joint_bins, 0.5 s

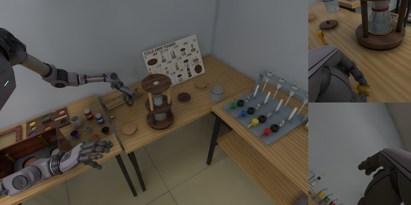R joints -35 12 138 146 8 -149, 399 -185 339, 87 -8 -49, 50 20 84, 96, tips 15 -12 123, 26 105 124, 5 106 125, -16 106 122, -40 102 103. L joints 8 27 67 64 -54 -19, 469 384 47, -10 -45 -89, -100 6 8, 1, tips 11 -35 123, 21 -59 125, 5 -44 65, -12 -41 58, -27 -39 52. Torso joints 548. Base. Camera 593 -565 925, 4 73 -69, 99 -14 -10

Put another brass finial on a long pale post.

128 128 128 128 128 128 255 128 128 128 128 128 128 128 128 128 128 128 128 128 128 128 103 127 200 96 137 121 0 130 123 124 128 134 123 128 127 128 128 127 127 128 127 127 128 128 128 128
